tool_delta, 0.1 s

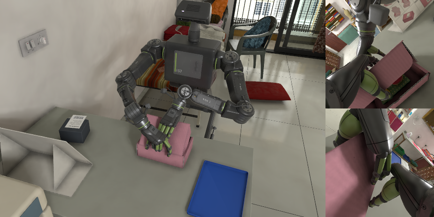R 0 841 937, 4 100 -3, 92 -4 -39, 96, tips 14 -8 124, 23 103 125, 6 103 126, -10 41 65, -22 39 59. L 31 813 1021, -10 100 -2, 53 7 84, 96, tips 15 9 123, 21 -106 124, 4 -106 125, -13 -107 122, -28 -104 102. Base. Camera 1703, 1 55 84, 100 -3 0

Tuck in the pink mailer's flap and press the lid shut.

R501499504502500500499t501499501i502499501m500500500l500500500 L500501502499500500500t499499500i500504502m500501500r500501500l500500500 B500500500
